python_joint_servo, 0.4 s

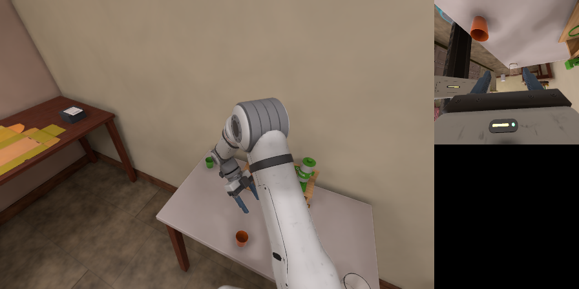R joints -27 47 100 -22 76 -16, 460 116 184, -40 -61 -69, 84 -54 0, 71. Torso joints 576. Base. Camera 7 166 856, 75 14 -65, 19 -98 0
arm.servo_j([-0.476, 0.825, 1.751, -0.380, 1.328, -0.282])
arm.gripper.move(0.071)
torso.move(0.576)
base.move(0.000, 0.000, 0.000)

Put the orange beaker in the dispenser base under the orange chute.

arm.servo_j([-0.670, 0.960, 1.750, -0.498, 1.362, -0.246])
